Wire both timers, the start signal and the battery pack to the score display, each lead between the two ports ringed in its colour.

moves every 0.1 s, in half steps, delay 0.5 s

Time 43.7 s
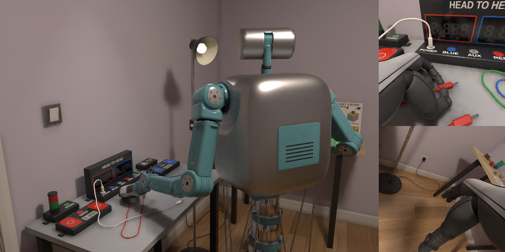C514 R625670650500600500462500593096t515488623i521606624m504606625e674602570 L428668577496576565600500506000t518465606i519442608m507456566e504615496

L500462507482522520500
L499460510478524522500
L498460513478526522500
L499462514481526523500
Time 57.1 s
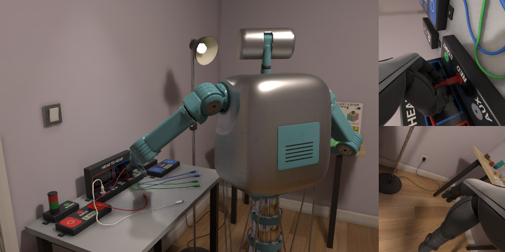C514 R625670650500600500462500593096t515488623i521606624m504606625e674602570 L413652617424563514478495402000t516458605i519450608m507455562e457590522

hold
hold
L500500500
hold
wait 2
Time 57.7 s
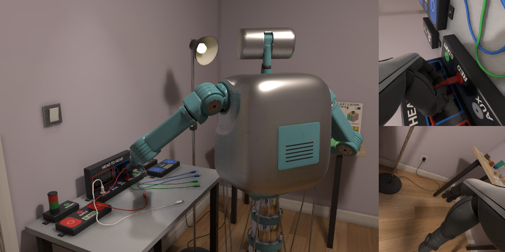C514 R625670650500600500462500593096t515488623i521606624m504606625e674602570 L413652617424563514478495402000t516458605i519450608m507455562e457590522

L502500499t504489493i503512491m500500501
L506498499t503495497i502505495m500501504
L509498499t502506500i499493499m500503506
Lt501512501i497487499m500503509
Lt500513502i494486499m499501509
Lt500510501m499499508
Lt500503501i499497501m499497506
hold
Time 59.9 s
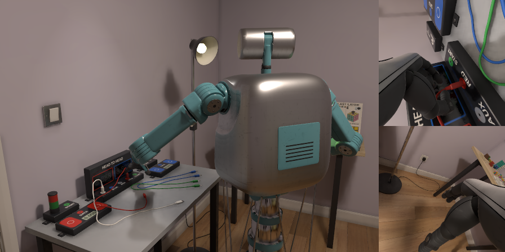C514 R625670650500600500462500593096t515488623i521606624m504606625e674602570 L419648617428569513481498402010t517471607i518435608m506456575e455588520

L573490524506488464500
L573494524506486464500
L573496524506486464500
L573500524506488464500
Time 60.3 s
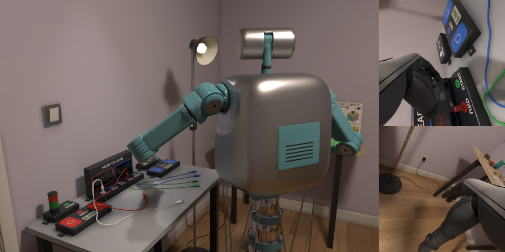C514 R625670650500600500462500593096t515488623i521606624m504606625e674602570 L436644620448585510491506401010t517471607i518435608m506456575e455589521

L572504527504488465500
L570506528504486465500
L570508528506486464500
L571514525506488464500
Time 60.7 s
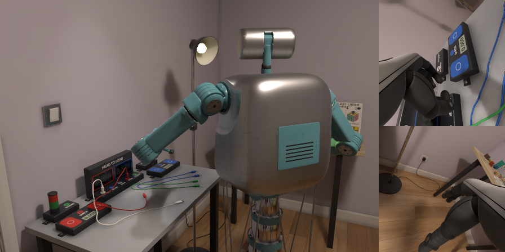C514 R625670650500600500462500593096t515488623i521606624m504606625e674602570 L453642624472596510504512401010t517471607i518435608m506456575e459593524

L571516525506488464500e531524516
L568520527506486464500
L568524527506486464500
L565530526506488464500
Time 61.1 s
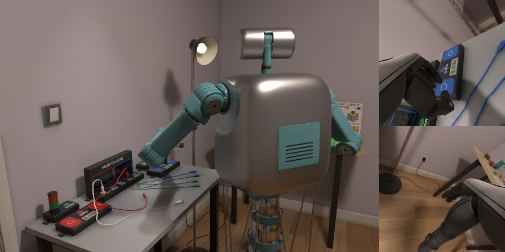C514 R625670650500600500462500593096t515488623i521606624m504606625e674602570 L469643630498599512517513402010t517471607i518435608m506456575e466599529

L561536524506488464500
L547542521506486464500
L532544514506486464500
L516536507505490469500
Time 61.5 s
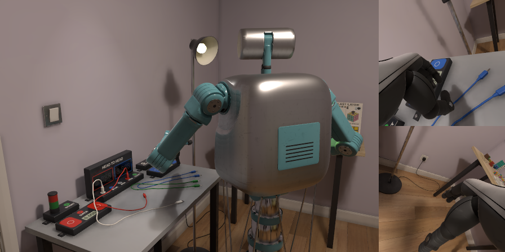C514 R625670650500600500462500593096t515488623i521606624m504606625e674602570 L486647636524596518530510405010t517471607i518435608m506456575e474605533

L504524500504492479500
L500512500503494489500
hold
hold
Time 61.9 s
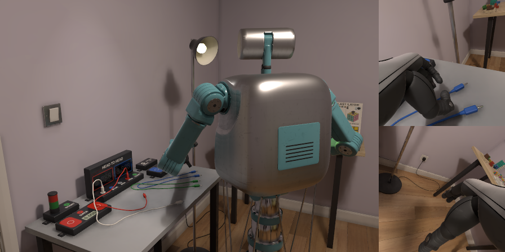C514 R625670650500600500462500593096t515488623i521606624m504606625e674602570 L498655642547585525541504409010t517471607i518435608m506456575e482609535

hold
L507512524499502498500
L512524544501504497500
L511530542
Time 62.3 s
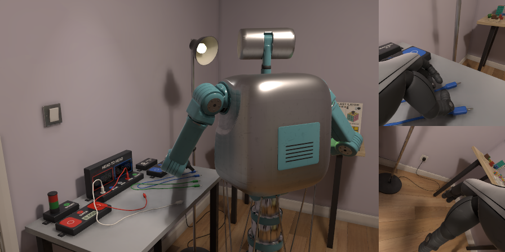C514 R625670650500600500462500593096t515488623i521606624m504606625e674602570 L500659642557577530547500412010t517471607i518435608m506456575e483610535

L508532528
L504526511
L499520503500500500500
L500514500
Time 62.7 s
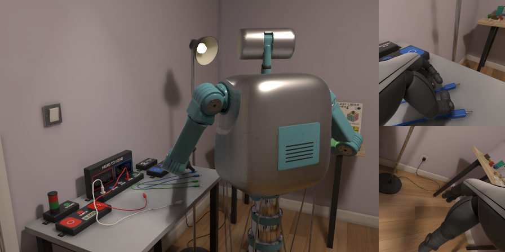C514 R625670650500600500462500593096t515488623i521606624m504606625e674602570 L501661647558576529545500411010t517471607i518435608m506456575e485609541

hold
hold
hold
Lt500495500i500505500
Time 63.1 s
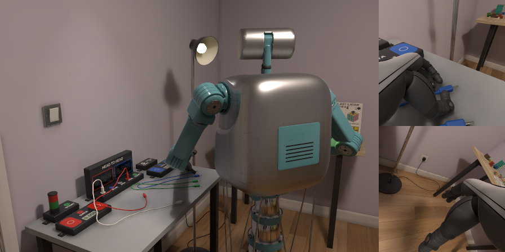C514 R625670650500600500462500593096t515488623i521606624m504606625e674602570 L502667650558576529545500411010t517471607i518435608m506456575e487608546

hold
Li501506500
Li501506500
Li501506500
Lt501499498i501504497m500500499
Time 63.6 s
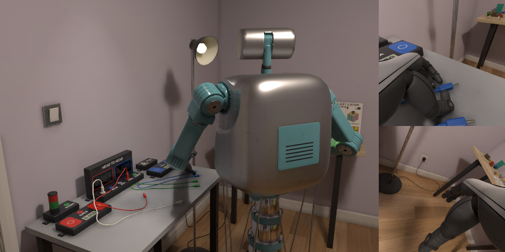C514 R625670650500600500462500593096t515488623i521606624m504606625e674602570 L502668651558576529545500411009t517470607i518436608m506456575e487608547

Lt502488492i503512491m500500497
Lt503479486i504519485
Lt503477485i505521484m500500497
Lt503475484i506523483m500500497
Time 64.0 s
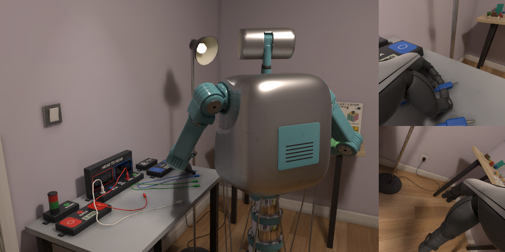C514 R625670650500600500462500593096t515488623i521606624m504606625e674602570 L502668651558576529545500411002t517467607i519442609m506456574e487608547

Lm500500497
Lt503475483i506524482m500500497
Lm500500497
L500492500500502504500
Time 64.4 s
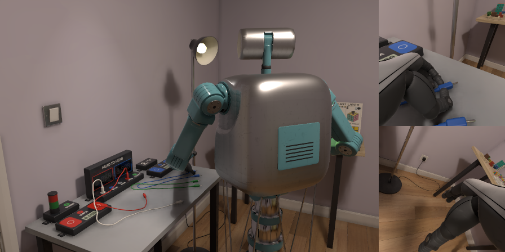C514 R625670650500600500462500593096t515488623i521606624m504606625e674602570 L502668650558576529545500411001t518466606i519443608m506456571e487608547

L499476498498506513500t503475482m500500497
L487456489496510524500
L466436474495510531500i506523481m500500497
L443428460496512535500
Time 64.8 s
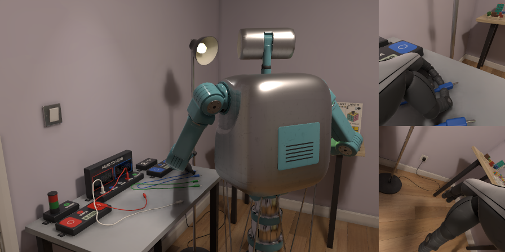C514 R625670650500600500462500593096t515488623i521606624m504606625e674602570 L502668651558576529545500411001t518466607i518443609m506456568e487608547

L430434449494514536500
L425446445493514535500
L421454442495514534500
L418460442495514534500
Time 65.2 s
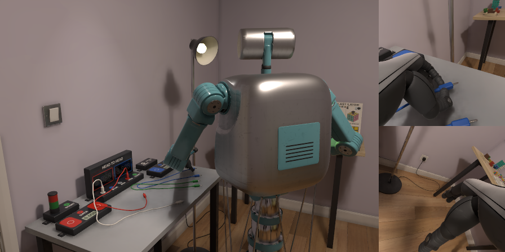C514 R625670650500600500462500593096t515488623i521606624m504606625e674602570 L498659648547585524539504408001t518466607i518443609m506456564e483607542

L416466441493512535500
L416472441494512536500
L413474440494514536500
L413476440494514536500e451442450
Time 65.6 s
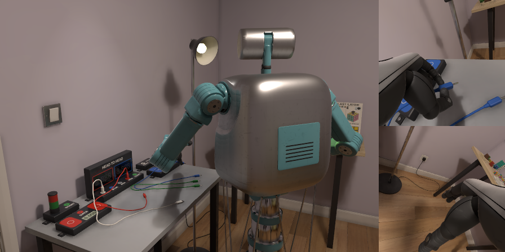C514 R625670650500600500462500593096t515488623i521606624m504606625e674602570 L481647636524596517528510404001t518466607i518443609m506456563e469602532

L413482440495512534500
L411486441495512534500
L409488442494514536500
L408492444494514536500
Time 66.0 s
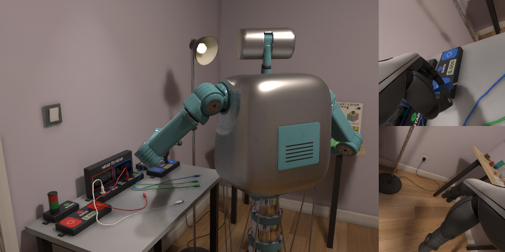C514 R625670650500600500462500593096t515488623i521606624m504606625e674602570 L462640622499599512515512402001t518466607i518443609m506456563e458592521

L408498444494512536500
L406502445494512536500
L405508447494512536500
L407518451494512536500
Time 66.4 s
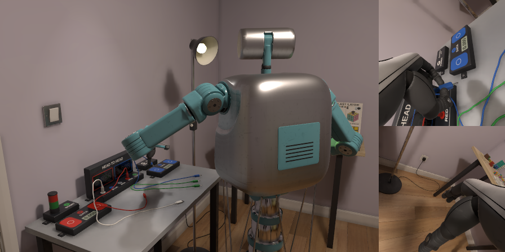C514 R625670650500600500462500593096t515488623i521606624m504606625e674602570 L441637609473596509502510401001t518466607i518443609m506456563e450580510

L410530456494512536500
L424542466496512535500
L448552483496512535500
L473550493494510529500
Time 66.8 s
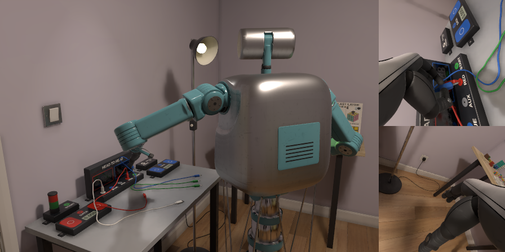C514 R625670650500600500462500593096t515488623i521606624m504606625e674602570 L420637597449586509491505401001t518466607i518443609m506456563e447570502

L490538499495506519500
L498520501
L500508500499500503500i506524480m500499499
L500500500501500502500
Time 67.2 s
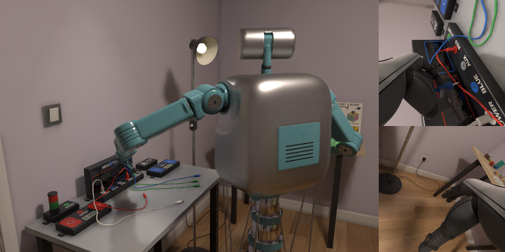C514 R625670650500600500462500593096t515488623i521606624m504606625e674602570 L403645590429570512481497402001t518466607i518443609m506456563e450575501

hold
hold
L501508502501500497500
L502514503502500496500
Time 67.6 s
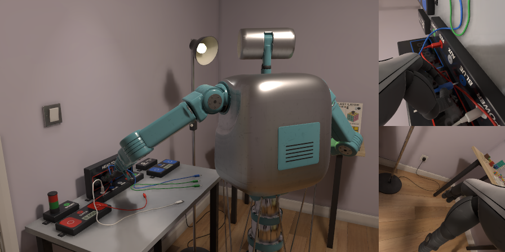C514 R625670650500600500462500593096t515488623i521606624m504606625e674602570 L401650590424563512479493403001t518466607i518443609m506456563e453581502

L502514503
L501510502
L500510500
L500510500
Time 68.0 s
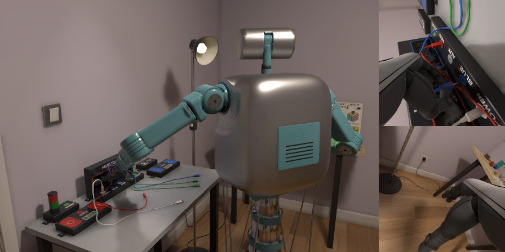C514 R625670650500600500462500593096t515488623i521606624m504606625e674602570 L401650590424564513478494403001t518466607i519443609m506455562e453582502

hold
L500504500
hold
hold
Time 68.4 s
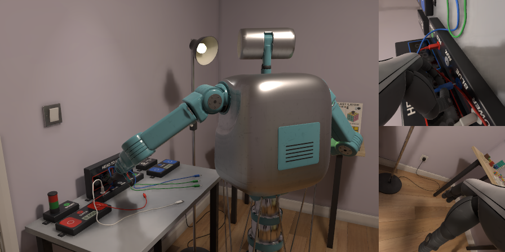C514 R625670650500600500462500593096t515488623i521606624m504606625e674602570 L402653591424564513478495402001t518466607i519443609m506455562e454584503

hold
L500506500506500499500
L502508499512500497500
L501510497519500496500
L499510498520500495500
L501512497522500494500
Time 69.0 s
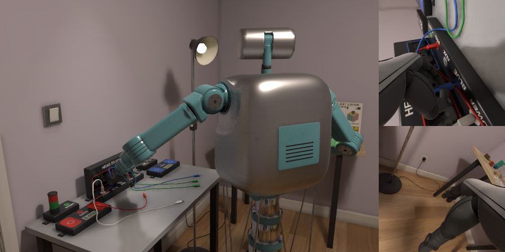C514 R625670650500600500462500593096t515488623i521606624m504606625e674602570 L402653591424564513478495402001t518465607i519443609m506455562e454584503

L501514497520500495500
L502516496512500497500
L502516499t505476484i506524479
L500516500
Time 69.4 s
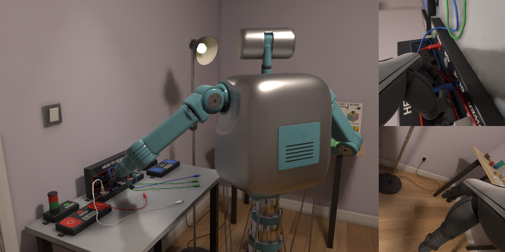C514 R625670650500600500462500593096t515488623i521606624m504606625e674602570 L402654591426564520478506403001t517465607i519443609m506455562e459590501

L500516500
L500516500
L503516501
L503518501
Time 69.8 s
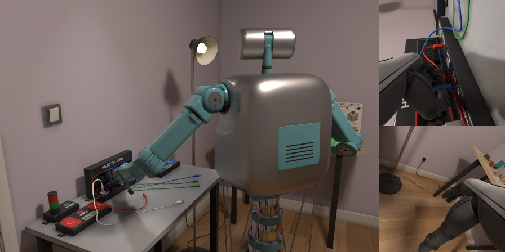C514 R625670650500600500462500593096t515488623i521606624m504606625e674602570 L402656590428563528478517404001t515465606i518443609m506455562e464595500

L502518499
Lt507474482i506526479
hold
hold
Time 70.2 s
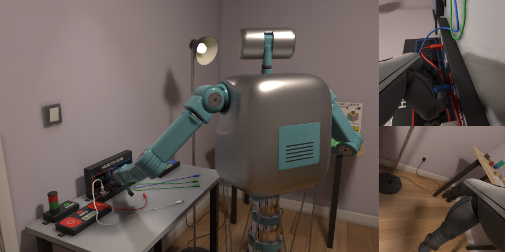C514 R625670650500600500462500593096t515488623i521606624m504606625e674602570 L402657590427563528479517404001t514465606i519443609m506455562e465596501

hold
hold
L501508502488500503500t507475483i506525480m500500501
L502506503475500506500t506484491i503514488m500501504
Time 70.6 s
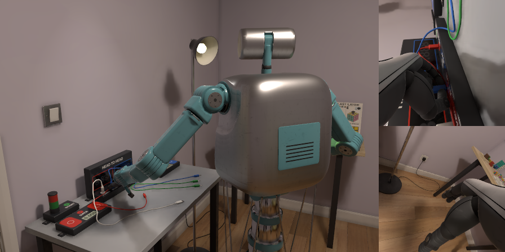C514 R625670650500600500462500593096t515488623i521606624m504606625e674602570 L402658590428563528479518404001t514465606i519443609m506455562e465597502

L501504506471500506500t504502499i500496496m500501508
L502502503473500505500t503511500i498485498m500499508
L504502502480500502500t502514500i497482500m500500509
L501498502t501512501i497483501m500501505
Lt500506500i498487501m500501504
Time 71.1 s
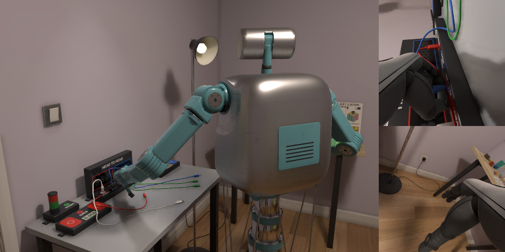C514 R625670650500600500462500593096t515488623i521606624m504606625e674602570 L402659591427564524478512403001t513465606i519443610m506455563e462594502

Li499491500m500500503
Lt499500500
Lt500499500i499497500
Li499500501
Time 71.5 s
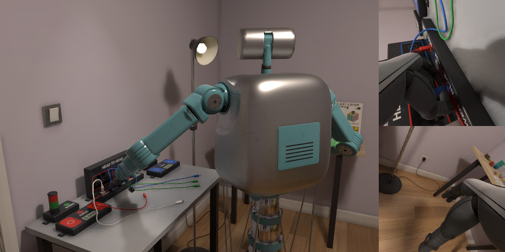C514 R625670650500600500462500593096t515488623i521606624m504606625e674602570 L402659590425564513478495402018t516476606i517431607m506456573e456588504

Li500501501
Li500502501
L499496505i500503501
L502492511i500503500
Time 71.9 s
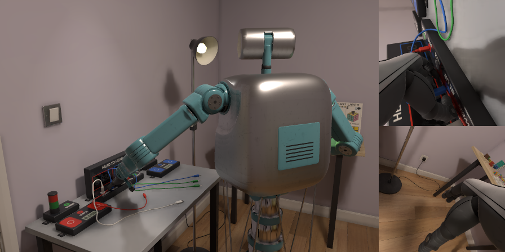C514 R625670650500600500462500593096t515488623i521606624m504606625e674602570 L402659590425564513478495403026t516480606i516421607m506457575e456588504

L503496512i500503500m500500499
L504508507i500502500
L501512502
L500508500
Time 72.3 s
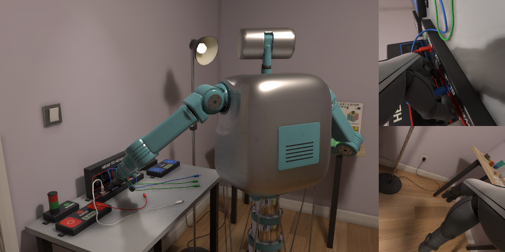C514 R625670650500600500462500593096t515488623i521606624m504606625e674602570 L402659591425564513478495403024t517479606i516423608m506456575e456587505

L497506499500500500500
L493506500
L487504501
L482504501
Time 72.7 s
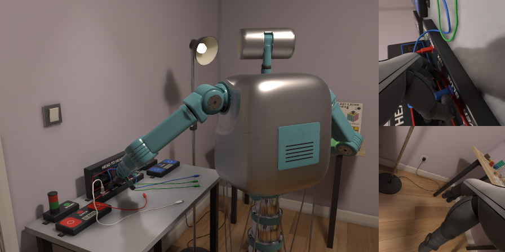C514 R625670650500600500462500593096t515488623i521606624m504606625e674602570 L403659593425564513478495403022t517479606i516427608m506456575e456588506

L479504501
L479504501i500499501
L482500501
L488494500
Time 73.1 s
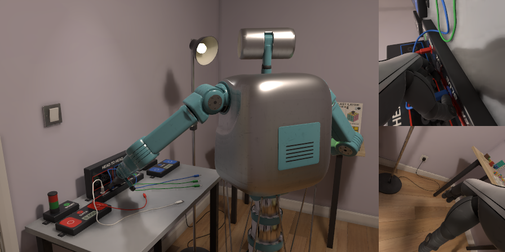C514 R625670650500600500462500593096t515488623i521606624m504606625e674602570 L402659593425564514478496403021t517479606i517428607m506456575e456588507

L497484499
L506474499
L511468491
L513468483i500500499
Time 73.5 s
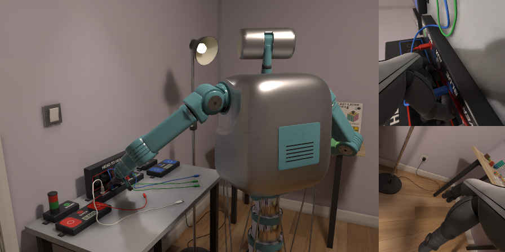C514 R625670650500600500462500593096t515488623i521606624m504606625e674602570 L399659594425564514478496403022t517479606i517428607m506456575e455587509

L510478482
L505490490
hold
hold
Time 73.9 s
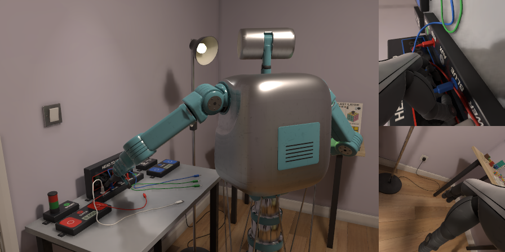C514 R625670650500600500462500593096t515488623i521606624m504606625e674602570 L399655593425564514478495403022t517479606i517427608m506456575e453584506

hold
L500506500t501495500i501505500
L503512501
L505514501i500505500
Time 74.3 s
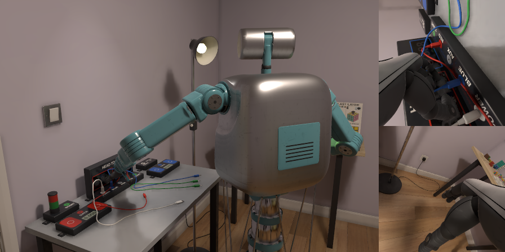C514 R625670650500600500462500593096t515488623i521606624m504606625e674602570 L401651590425564514478495403022t517479606i517427607m506456575e452581502

L505514501t500498500i500505500
L503512501
L503508501t500499500
Lt500498500
Lt500499500
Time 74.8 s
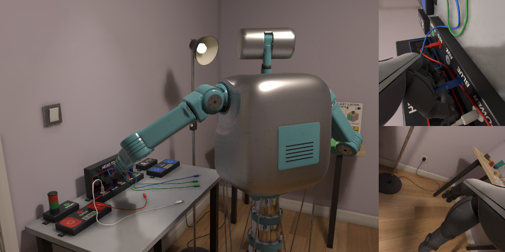C514 R625670650500600500462500593096t515488623i521606624m504606625e674602570 L401652591425564514478495403016t517475606i517431607m506456575e453583503

Lt500497499i501504499m500500499
Lt500499500i500501500
Lt500497499i500503499
Lt500499501i500501501
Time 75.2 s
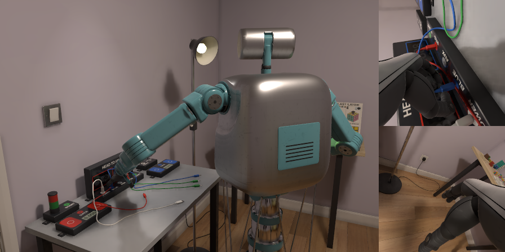C514 R625670650500600500462500593096t515488623i521606624m504606625e674602570 L402654591425564514478495403012t517473606i518435607m506456575e454584503

Lt500496501i500504501m500500501
Li500504501
Lt501496500i501505500
Lt501502499i501505500
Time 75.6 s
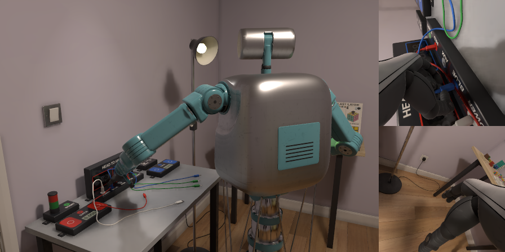C514 R625670650500600500462500593096t515488623i521606624m504606625e674602570 L402654591425564513478495403008t517470606i518437607m506457574e454584503

Lt500502499i500505500
Lt501493496i501507496m500500499
Lt502481491i503514490m500500497
Lt503473484i505520483
Lm500500497
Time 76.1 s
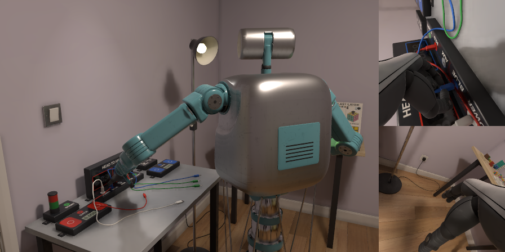C514 R625670650500600500462500593096t515488623i521606624m504606625e674602570 L402654590425564513478495403003t517467607i518442608m506457574e454584503

Lt503473482i505522483m500500497
Lm500500497
Li505523482m500500497
hold
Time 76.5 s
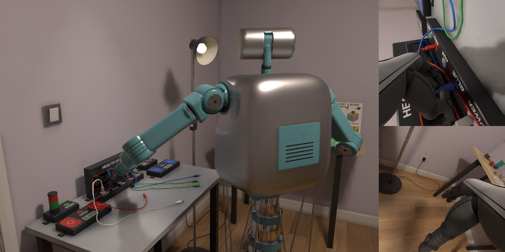C514 R625670650500600500462500593096t515488623i521606624m504606625e674602570 L402654591425564513478495403002t518467607i519444608m506457573e454584503

Lt504474481m500500497
L500498500
L500492500m500500497
L498484501
